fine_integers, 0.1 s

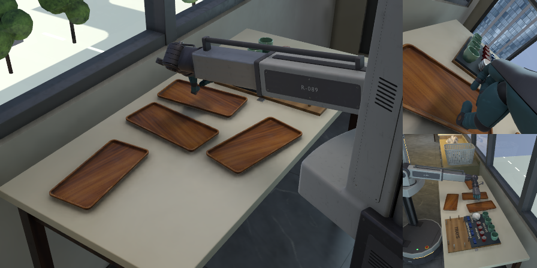R 760 75 892, 7 -17 -98, 35 -92 19, 9, tips 18 28 104, 18 68 105, 6 36 87, -8 31 78, -18 32 70. Base. Camera -576 891 1755, 71 -43 -56, -53 -85 -2
75951,7465,89236,29060,5443,600,870,1752,2813,10429,1755,6769,10534,631,3598,8688,-844,3131,7818,-1802,3226,7014,0,0,0

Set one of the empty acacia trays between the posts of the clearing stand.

76378,10212,87229,28962,5429,589,793,1752,2813,10329,1811,6566,10534,628,3606,8688,-887,3068,7693,-1777,3242,7071,-1,4,1
